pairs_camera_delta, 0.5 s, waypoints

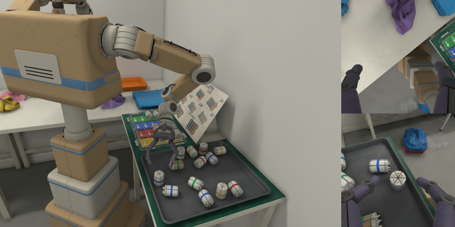R -41 196 810, -13 92 -37, -99 -10 9, 65, tips 0 -41 146, 0 41 146. L -500 -373 1251, -5 89 45, 94 19 -28, 126, tips 0 75 146, 0 -74 147. Base. Camera 634, 5 -89 -45

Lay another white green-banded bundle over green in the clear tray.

R: position x=-4 y=+36 z=+6 grip=-16 thumb thumb_x=+0 thumb_y=+9 thumb_z=+0 index index_x=+0 index_y=-10 index_z=-1 | L: position x=+0 y=+0 z=+0 rotation rx=-0.1 ry=+0.0 rz=-0.1 | base forward=+0 left=+0 turn_left=+0.1
